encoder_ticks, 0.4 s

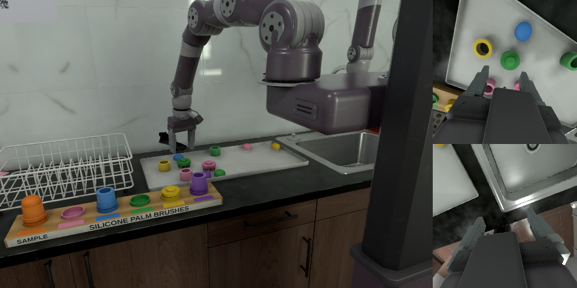R joints 12 7 54 112 -6 -1 6, 327 -245 200, 12 -3 -99, -21 -98 0, 94. L joints 15 68 15 66 -1 26 2, 542 323 92, 9 3 -100, 28 -96 0, 68. Torso joints 921. Base. Camera -492 554 451, 89 -32 -31, -34 -94 -2
2186,2132,2661,3323,1983,2039,2112,94,2224,2817,2222,2798,2039,2341,2066,68,921,0,0,2048

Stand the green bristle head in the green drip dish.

2186,2133,2660,3324,1982,2038,2113,94,2213,2885,2205,2733,2041,2346,2064,68,921,0,0,2048
